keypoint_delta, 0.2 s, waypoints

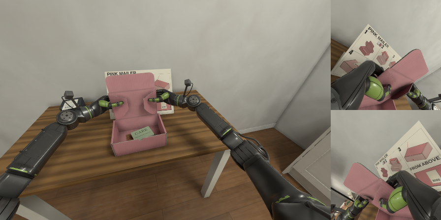R -80 309 548, -97 7 -25, -25 0 97, 22, tips 15 24 123, 21 60 124, 4 61 125, -13 61 121, -28 60 110. L -215 313 516, 97 9 22, 23 0 -97, 7, tips 16 -34 121, 20 -54 123, 4 -56 123, -12 -56 121, -28 -59 109. Base. Camera 1333, 0 58 82, 100 0 0

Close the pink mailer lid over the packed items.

R496499501498501512504501489t501509499i500495499m500497500r500500501l500498500 L503500503498500506501500493t501481493i499518492m500510498r500502499l500504500 B500500500
